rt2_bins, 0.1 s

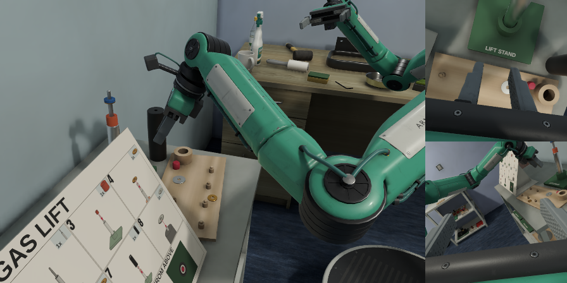R 518 -52 348, -17 98 -7, 94 14 -31, 110. L 599 553 173, 38 28 -88, 60 -80 0, 33. Camera 98 1016 549, 53 -69 -50, -78 -63 4

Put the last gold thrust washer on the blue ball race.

0 128 128 128 128 128 128 0 116 121 113 128 128 141 178
